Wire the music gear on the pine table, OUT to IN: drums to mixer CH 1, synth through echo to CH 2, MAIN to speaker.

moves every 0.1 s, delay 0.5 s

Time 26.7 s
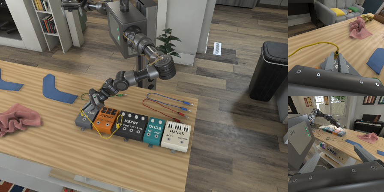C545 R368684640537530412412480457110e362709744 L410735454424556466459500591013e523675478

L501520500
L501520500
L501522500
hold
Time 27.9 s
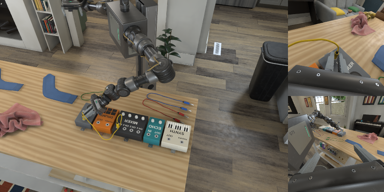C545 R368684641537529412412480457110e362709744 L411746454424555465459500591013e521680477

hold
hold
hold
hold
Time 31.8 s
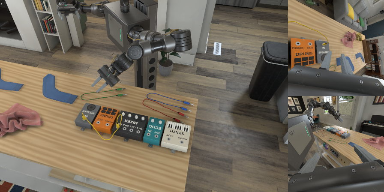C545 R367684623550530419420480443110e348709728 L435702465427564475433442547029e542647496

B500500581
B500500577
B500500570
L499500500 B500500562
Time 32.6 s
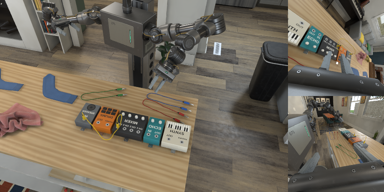C545 R381684578581530449453480414110e318709663 L511702465445564446419442513029e594647539

B498500507
R498500501 L498499500 B488500501
B473500499
L501498503 B461500500
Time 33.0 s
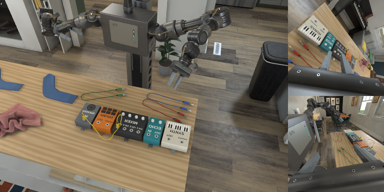C545 R390684565587530461466480408110e314709639 L534702472454564439418442501029e607648559

B462500500
B474500500
B489500502
B499500509
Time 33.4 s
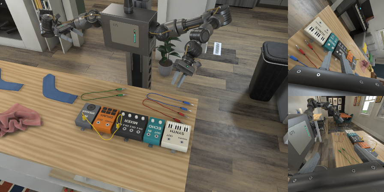C545 R391685565588530463468480407110e315709635 L538703474455564438418443499029e609647565

B502500521
B501500534
R504498503 L504498504 B500500546
R503498502 B500500556
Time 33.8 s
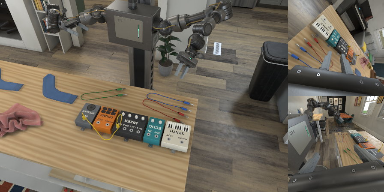C545 R398684580588530462468479408110e320709648 L544701490455563437418442500029e614647578

B500500565
L500501499 B500500571
B500500576
R501499501 B500500581
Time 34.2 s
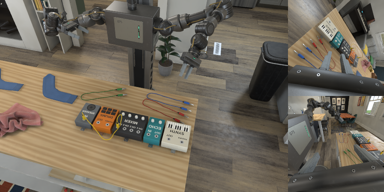C545 R401685572590530469474480406110e320709640 L553702492460564435418442494029e618647585

B500500583
B500500584
B500500582
L500500500 B500500577
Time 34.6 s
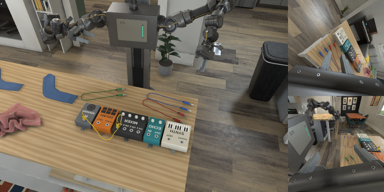C545 R416684559595530486492480402110e323709612 L581702508472564428421442479029e626647610

R500500501 B500500572
B500500565
B500500557
R499500500 B500500547
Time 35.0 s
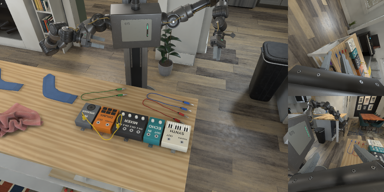C545 R438684546595530508515480403110e335709576 L610702536490564424428442461029e630647645

L499500499 B500500535
R498500500 B500500524
B500500512
R498500500 L499500498
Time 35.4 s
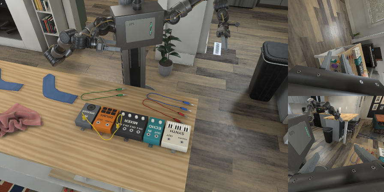C545 R459684540592530527534480408110e353709548 L629702564505564423437442448029e627647676

hold
hold
hold
L500499501
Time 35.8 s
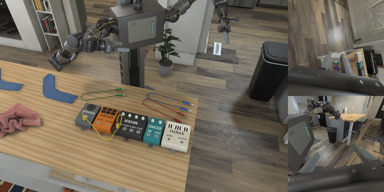C545 R468684539589530536542480412110e364709535 L636702578512564424443442442029e623647692

hold
hold
hold
R504503496500501501460
R509506491501502503460
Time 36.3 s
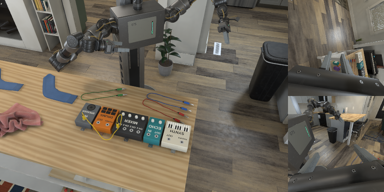C545 R468684539589530536542480412110e364709534 L636702578513564424443442442029e622647692

R519513482502504507460
R527519473503506510460
R536525466504508512460
R541529464504510514460e538487472
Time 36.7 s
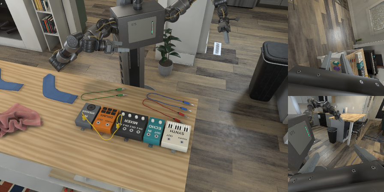C545 R468684539589530536542480412110e364709534 L635702578512564424443442442029e622647693

R544533466504512515467e535479475
R544534468504514516500e534476478
R544535469504516515500e536479480
R545536469504517515500e541482481
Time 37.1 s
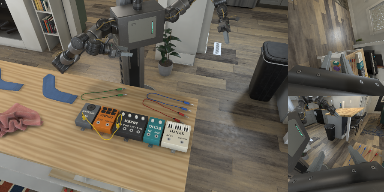C545 R476690531587537531539487409068e371708528 L635702578513564424443442442029e622647693

R545536468503517514500e546485482
R545535467502517513500e547482484
R545534466502518512500e550486487
R544533465501519511500e553491490
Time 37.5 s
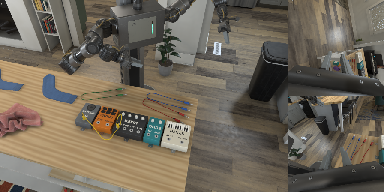C545 R494703517582553521525500403028e386701518 L635702578513564424443442442029e622647693

R544533465501519510500
R543532464500519509500
R543532465500519508500
R542532466499519508500
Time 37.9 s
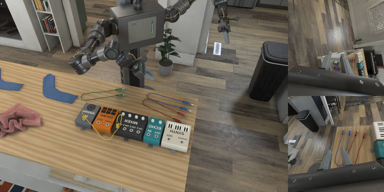C545 R512718505573568506502507400028e403695511 L636702578513564424443442442029e622647693

R539533469499518507500
R533533473498517505500
R524532480498515503500
R516528486498512502500
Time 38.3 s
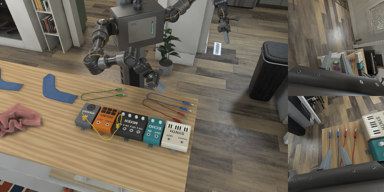C545 R529731490563577490476507403028e426692508 L636702578513564424443442442029e622647693

R509520491498508502500
R505513495499505501500
hold
hold
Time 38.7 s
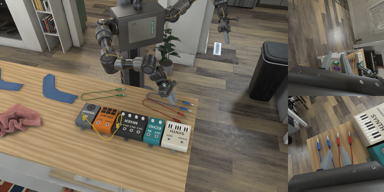C545 R544744479551582476454503411028e448693510 L636702578513564424443442442029e622647693

R499500500
hold
hold
R505506498
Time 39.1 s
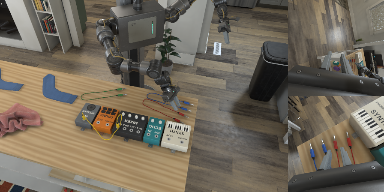C545 R547751476547583470445500416028e456696513 L636702578512564424443442442029e622647693

R509513495
R513520493
R514521492
R510517494
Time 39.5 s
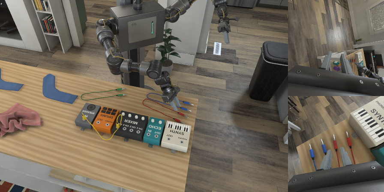C545 R547751476547583469445500416028e456696513 L635702578512564424443442442029e622647693

R505510496
R502504498
hold
hold
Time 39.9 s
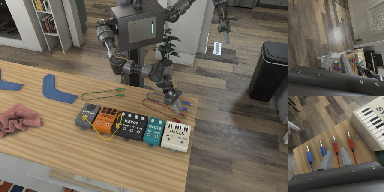C545 R551757473547583470445500416028e460698514 L636702578513564424443442442029e622647693

hold
R499499500500500500472
hold
hold
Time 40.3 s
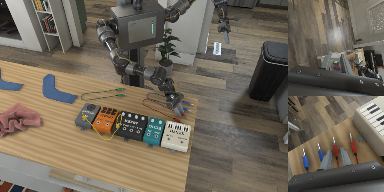C545 R553761472547583470445500416028e464700516 L635702578513564424443442442029e622647693

R500500500
hold
hold
hold
hold
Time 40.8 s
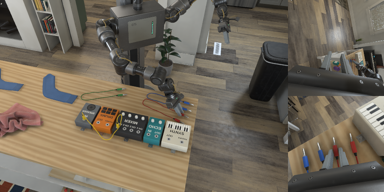C545 R553761472547583470445500416013e464700516 L635702578512564424443442442029e622647693

R498496502
R496491503
R491481505500502500500
R488474506501504499500
R486467505503509497500
R487465503506516495500
R490464498509524492500
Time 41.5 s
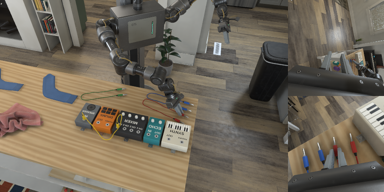C545 R553760472547583470445500416012e464700516 L636702578512564424443442442029e622647693

R492466495511530489500
R493466492511534488500
R493467492512535487500e503479500
R494467492512535485500e501471500
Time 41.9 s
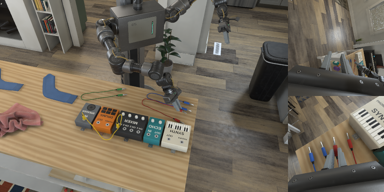C545 R549751474547582468440502420012e458696513 L635702578512564424443442442029e622647693

R494467492511535484500e498467501
R493468491511535483500e497466502
R493467490511535483500e500467504
R492471487510534482500e498472504
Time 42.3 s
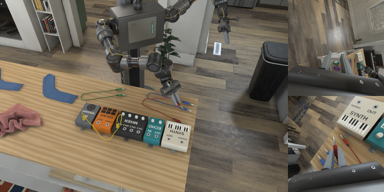C545 R545737473544581462416522450012e457692513 L636702578512564424443442442029e622647693

R493477483510533481500e501482503
R491482475509533480500e501492501
R491487471509533479500e503500500
R491490468508533478500
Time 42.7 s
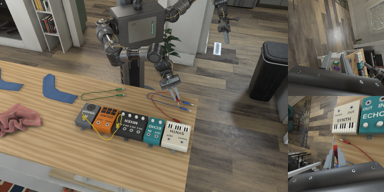C545 R543724469541579453411545498012e456679513 L636702578512564424443442442029e622647693

R491493467508532478500
R491495467508531477500
R492497469507531476500
R492502469507531475500
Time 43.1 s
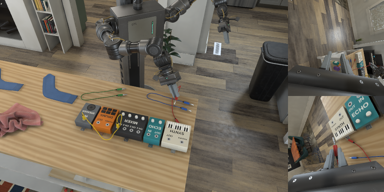C545 R540714463537575446435563543012e456671514 L636702578512564424443442442029e622647693

R492508470507530475500
R493514471506529474500
R494516472505529473500
R493518472505528473500
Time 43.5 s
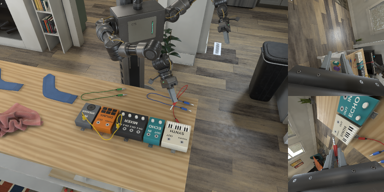C545 R536711449534571439482569570012e458673514 L636702578512564424443442442029e622647693

R493518473505527473500
R494519474505525473500
R495520477504524474500
R496523482503520477500
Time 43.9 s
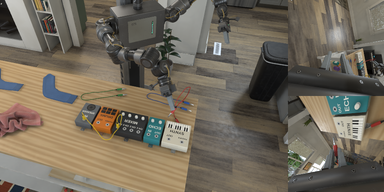C545 R533713437531567432536558573012e459679514 L636702578512564424443442442029e622647693

R498525488502515482500
R499524494501510487500
R500522498500507491500
R500516500500504494500
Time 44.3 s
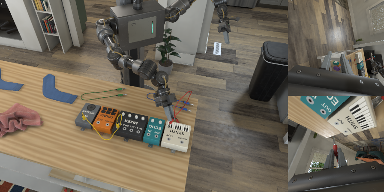C545 R531721426527561426578531554012e460689514 L635702578512564424443442442029e622647693

R500511500500503497500
R500504500
hold
hold
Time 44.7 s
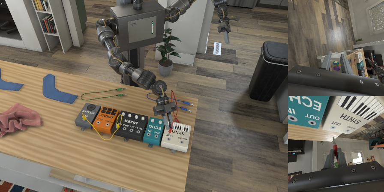C545 R529731421525557422594506535012e460698514 L636702578512564424443442442029e622647693

hold
hold
hold
hold
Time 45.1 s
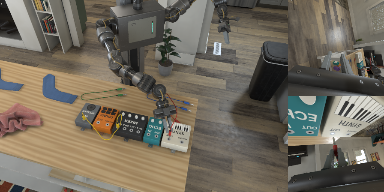C545 R529736420525556421595500530012e460703515 L635702578512564424443442442029e622647693

hold
R499502500
R499505501501500499500
R499511501
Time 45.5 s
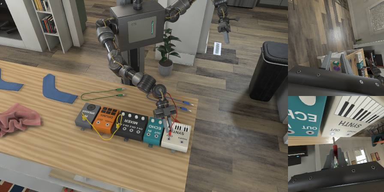C545 R529736420525556421595501530012e459703515 L635702578512564424443442442029e622647693

R499514501
R499517500
R499517500
R500518501
R499522501
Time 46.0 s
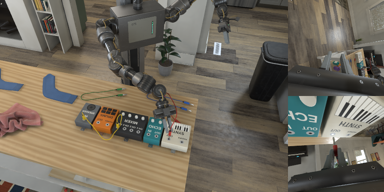C545 R529736421525556421595500530012e459703515 L636702578512564424443442442029e622647693

R500520500
R500522500
R500522500
hold
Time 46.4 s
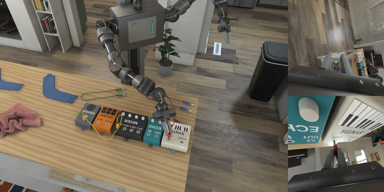C545 R529742421525556421595499530012e459706515 L635702578512564424443442442029e622647693

R499512500
R500500500
R500499500
R500499500
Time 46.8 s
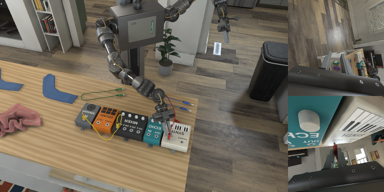C545 R529744421525553419596499529012e459709516 L635702579513564424442442442029e623647692

hold
hold
hold
R500499500500500500516
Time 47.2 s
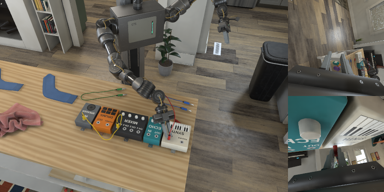C545 R529746421525555421595499530012e459709516 L635702578512564424443442442029e622647693

hold
hold
hold
hold
hold
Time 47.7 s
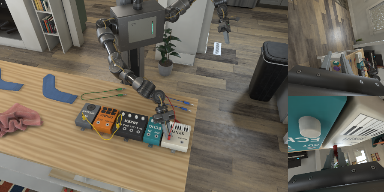C545 R529746421525556421595500530012e459709516 L636702578513564424443442442029e622647693

R499499501
R499497504
R497493507
R495486515e481499493
R492478521
